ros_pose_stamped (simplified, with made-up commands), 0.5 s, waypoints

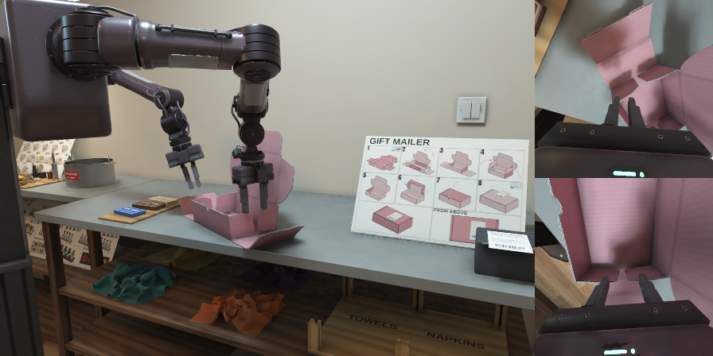R 488 -128 85, 2 0 -100, 100 0 2, 53. L 439 132 117, 17 -22 -96, 81 -52 27, 14. Base. Camera -149 -1012 378, 60 78 -19, 79 -61 -2
right_pose: {position: {x: 0.4883, y: -0.1279, z: 0.0845}, orientation: {x: 0.707, y: 0.707, z: 0.007, w: 0.009}}
right_gripper: {position: 0.0525}
left_pose: {position: {x: 0.4387, y: 0.1321, z: 0.1169}, orientation: {x: 0.873, y: 0.467, z: 0.023, w: 0.141}}
left_gripper: {position: 0.0145}
base: {forward: 0.0000, left: 0.0000, turn_left: 0.000}

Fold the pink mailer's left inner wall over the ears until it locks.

right_pose: {position: {x: 0.4886, y: -0.1293, z: 0.0721}, orientation: {x: 0.707, y: 0.707, z: 0.000, w: 0.001}}
right_gripper: {position: 0.0539}
left_pose: {position: {x: 0.4777, y: 0.2406, z: 0.1079}, orientation: {x: 0.930, y: 0.136, z: 0.008, w: 0.341}}
left_gripper: {position: 0.0364}
base: {forward: -0.0001, left: -0.0001, turn_left: 0.000}
